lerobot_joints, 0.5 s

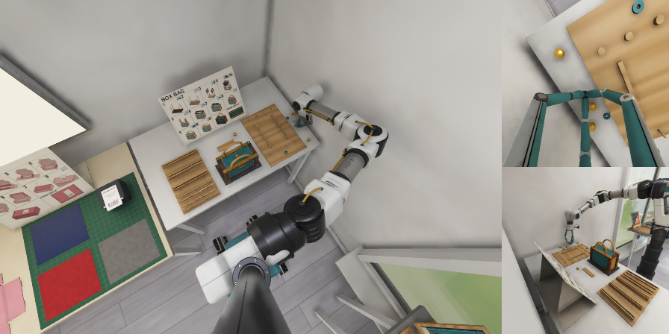R joints 58 77 -80 85 81 -66 -22, 482 -628 34, 4 -3 -100, 84 54 2, 6, tips 0 -9 199, 8 4 198, -8 5 199. Torso joints 438. Base. Camera 29 -41 1131, 31 -18 -93, -50 -87 0
{"j1.pos": 57.8, "j2.pos": 76.5, "j3.pos": -79.5, "j4.pos": 85.2, "j5.pos": 81.5, "j6.pos": -66.1, "j7.pos": -22.4, "grip.pos": 3, "thumb_x.pos": 0.0, "thumb_y.pos": -9.2, "thumb_z.pos": 198.7, "index_x.pos": 8.2, "index_y.pos": 4.5, "index_z.pos": 198.5, "middle_x.pos": -8.3, "middle_y.pos": 4.6, "middle_z.pos": 198.7, "t1.pos": 438.3, "forward.pos": 0.0, "left.pos": 0.0, "turn_left.pos": 0.0}

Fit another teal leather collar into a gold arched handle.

{"j1.pos": 58.6, "j2.pos": 80.2, "j3.pos": -77.5, "j4.pos": 107.5, "j5.pos": 77.3, "j6.pos": -72.7, "j7.pos": -13.5, "grip.pos": 0, "thumb_x.pos": 0.0, "thumb_y.pos": -3.5, "thumb_z.pos": 196.9, "index_x.pos": 0.2, "index_y.pos": 0.3, "index_z.pos": 195.3, "middle_x.pos": -0.4, "middle_y.pos": 0.3, "middle_z.pos": 195.4, "t1.pos": 438.3, "forward.pos": -0.2, "left.pos": 0.1, "turn_left.pos": 0.0}
